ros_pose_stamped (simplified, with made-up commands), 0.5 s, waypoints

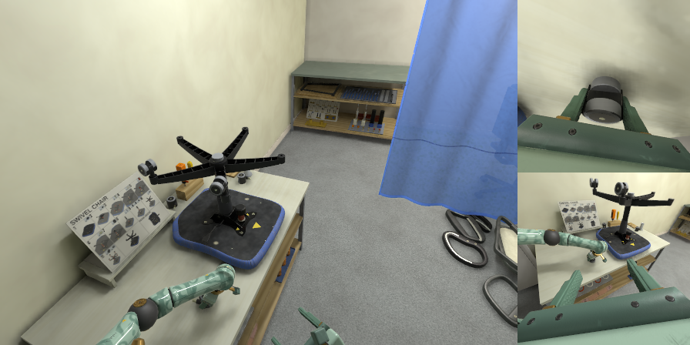R 491 -170 1059, 51 78 -37, 86 -43 27, 81. L 660 248 665, -8 50 -86, -99 -16 0, 57. Base. Camera 161 -268 1745, 74 35 -57, 40 -92 -5
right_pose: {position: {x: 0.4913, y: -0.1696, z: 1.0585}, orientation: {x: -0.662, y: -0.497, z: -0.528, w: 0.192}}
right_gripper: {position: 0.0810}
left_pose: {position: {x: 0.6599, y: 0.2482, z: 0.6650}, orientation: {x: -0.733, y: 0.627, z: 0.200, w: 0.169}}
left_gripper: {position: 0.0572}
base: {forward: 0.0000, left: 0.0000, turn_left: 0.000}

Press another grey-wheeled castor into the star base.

right_pose: {position: {x: 0.4913, y: -0.1697, z: 1.0589}, orientation: {x: -0.663, y: -0.497, z: -0.526, w: 0.190}}
left_pose: {position: {x: 0.6601, y: 0.2484, z: 0.7100}, orientation: {x: -0.736, y: 0.625, z: 0.199, w: 0.170}}
left_gripper: {position: 0.0473}
base: {forward: 0.0000, left: 0.0001, turn_left: 0.000}
